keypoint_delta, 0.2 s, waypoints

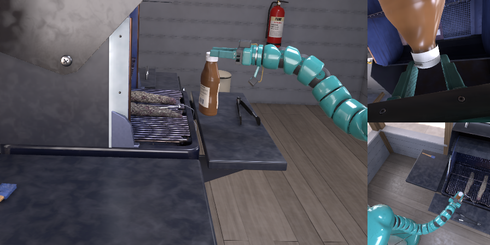R 117 282 1493, -98 1 20, -20 0 -98, 39. Camera 543, 2 33 94, 100 -6 0

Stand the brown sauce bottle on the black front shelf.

R514502557492499477502499496
